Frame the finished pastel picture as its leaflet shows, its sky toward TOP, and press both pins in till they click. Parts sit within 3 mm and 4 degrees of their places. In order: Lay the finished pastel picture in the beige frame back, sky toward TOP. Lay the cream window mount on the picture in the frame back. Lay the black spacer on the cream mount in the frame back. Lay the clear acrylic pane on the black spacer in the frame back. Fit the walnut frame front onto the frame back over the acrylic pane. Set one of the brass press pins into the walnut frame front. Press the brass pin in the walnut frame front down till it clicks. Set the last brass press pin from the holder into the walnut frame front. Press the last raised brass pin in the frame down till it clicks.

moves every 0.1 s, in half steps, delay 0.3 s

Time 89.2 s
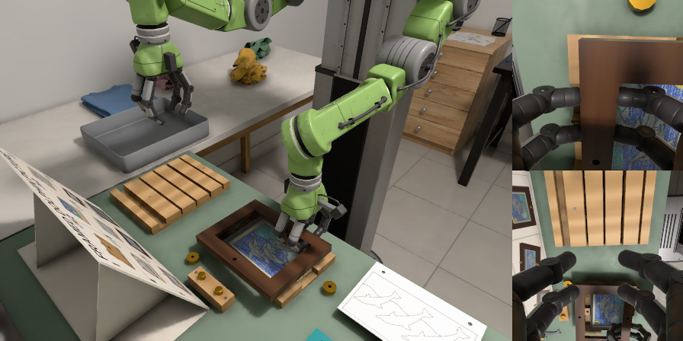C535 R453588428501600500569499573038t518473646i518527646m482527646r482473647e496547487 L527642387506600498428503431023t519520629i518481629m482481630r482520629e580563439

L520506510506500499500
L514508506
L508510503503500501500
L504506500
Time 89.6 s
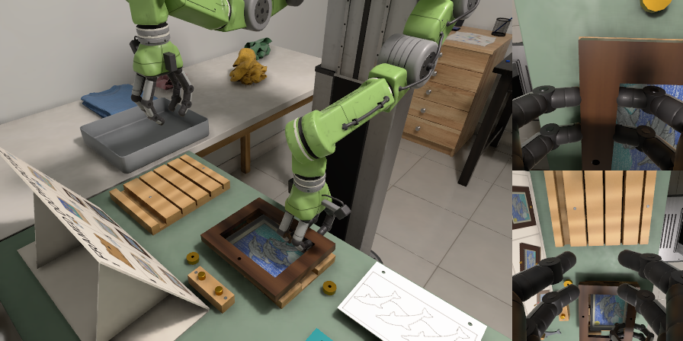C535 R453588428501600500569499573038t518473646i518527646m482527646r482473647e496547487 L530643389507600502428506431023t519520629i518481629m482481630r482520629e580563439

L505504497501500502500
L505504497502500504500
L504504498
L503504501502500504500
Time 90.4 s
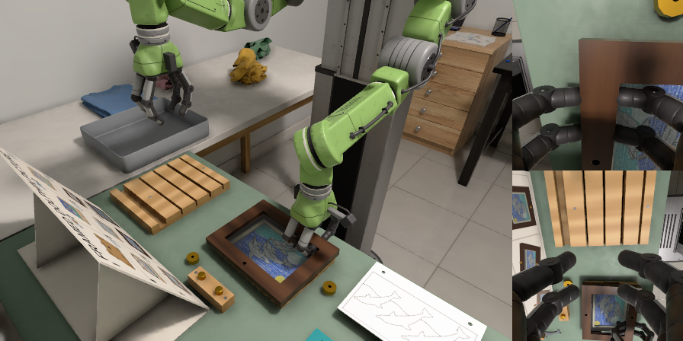C535 R453588428501600500569499573038t518473646i518527646m482527646r482473647e496547487 L532646389505600506428507432023t519520629i518481629m482481630r482520630e581564439

L502504504495500504500t499486493i501525483m501525484r501475486
L502506504495500504500i501525483m501525484r501475486
L502506504495500504500i501525483m501525484r501475486
L503504501497500504500i501525483m501525484r501475486
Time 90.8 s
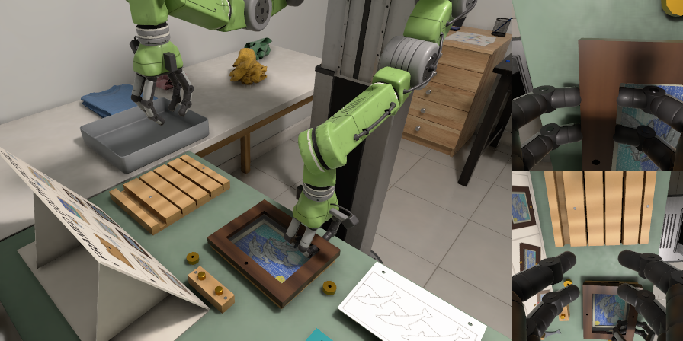C535 R453588428501600500569499573038t518473646i518527646m482527646r482473647e496547487 L533647390503600505427506431023t519520629i518481629m482481630r482520630e582564440

Li501525483m501525484r501475486
Li501525483m501525484r501475486
Li501525483m501525484r501475486
Li501525483m501525484r501475486
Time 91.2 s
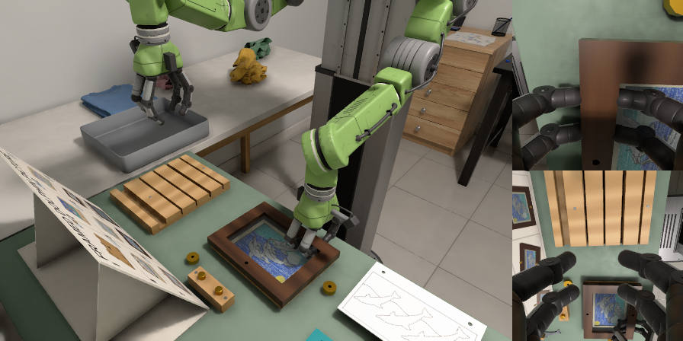C535 R453588428501600500569499573038t518473646i518527646m482527646r482473647e496547487 L533649390501600503428503431023t518520629i518481629m482481630r482520630e583565442

hold
Lt500489496i501520488m501520489r501481491
Lt500496499i500508497m500508497r500493498
Lt500501500i500500501m500500501r500499500
Lt500501499i500499500m500499500r500501500
L501500502t500502499i500499499m500499499
Lt500502500i500498499m500498499r500501500
Lt500505502i500495500m500494500r500505500
Lt500504501i500494500m500493500r500506500
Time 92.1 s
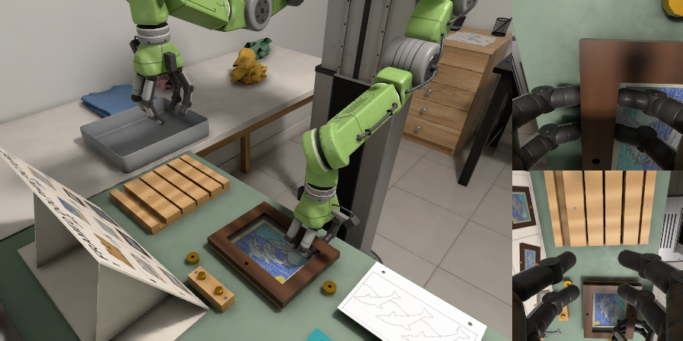C535 R453587428501600500569499573038t518473646i518527646m482527646r482473647e496547487 L533648390500600503428502431027t518522629i518479630m482479631r482522630e583565442

Lm500496500r500506500
Lt500502501i500498500r500502500
Lt501502501
L501496502
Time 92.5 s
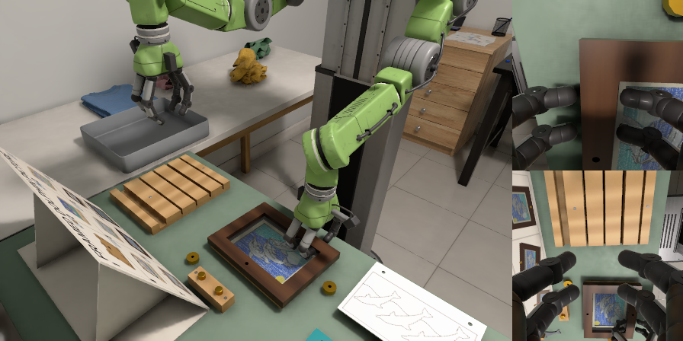C535 R453587428501600500569499573038t518473646i518527646m482527646r482473647e496547487 L533648390500600503428502431035t518526630i518474630m482473631r482526630e584565442

L501490502t500497501i500502501m500503500r500498501
L500480500t500494500i500504500m500505500r500496500
L497470499i500505500m500505500r500495500
L486470489i500505500m500505500r500495500
L471474476500498500500t500499500i500505500m500504500r500495500
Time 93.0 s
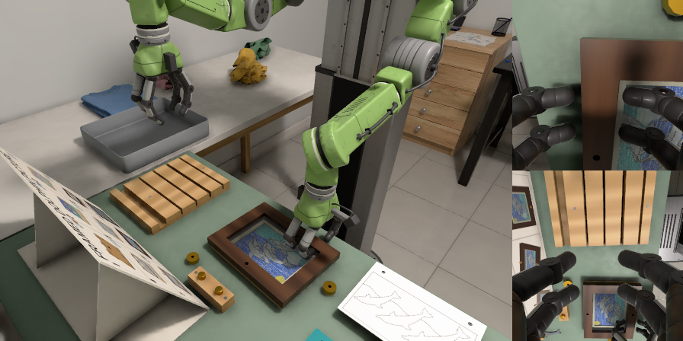C535 R453588428501600500569499573038t518473646i518527646m482527646r482473647e496547487 L533648390500600503427502431037t519527631i518473630m482474630r482527630e584565442

L449482460498498501500t500498500m500503500r500496500
L432492448498498501500t500498500
L422498440498498501500t500498499i500505498m500505498r500495498
L417500436498496501500t500492495i500515492m500516492r500485492
